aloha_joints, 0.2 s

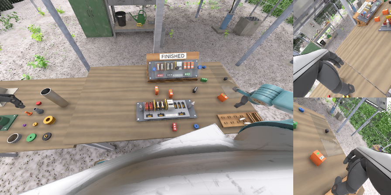R joints 102 118 -130 115 27 -61 98, 218 -633 82, 1 -3 -100, 29 -96 3, 29, tips 16 17 107, 16 77 108, 6 43 74. L joints 62 99 -58 119 101 -50 -11, 388 401 263, 1 0 -100, -87 50 -1, 66, tips 15 -6 124, 21 -88 125, 4 -87 125. Torso joints 384. Base. Head -18 57. Camera 110 -21 587, 52 -17 -84, -31 -95 0
[1.077, 1.727, -1.017, 2.081, 1.756, -0.879, -0.190, 0.69, 0.015, -0.006, 0.124, 0.021, -0.088, 0.125, 0.004, -0.087, 0.125, 1.784, 2.062, -2.260, 2.009, 0.469, -1.057, 1.708, 0.30, 0.016, 0.017, 0.107, 0.016, 0.077, 0.108, 0.006, 0.043, 0.074, 0.384, 0.000, 0.000, 0.000, -0.313, 0.993]

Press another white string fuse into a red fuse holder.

[1.078, 1.727, -1.016, 2.082, 1.757, -0.881, -0.190, 0.69, 0.015, -0.006, 0.124, 0.021, -0.088, 0.125, 0.004, -0.087, 0.125, 1.856, 2.101, -2.355, 2.010, 0.483, -1.287, 1.982, 0.30, 0.016, 0.016, 0.107, 0.016, 0.078, 0.107, 0.006, 0.043, 0.074, 0.384, 0.000, 0.000, 0.000, -0.312, 0.993]
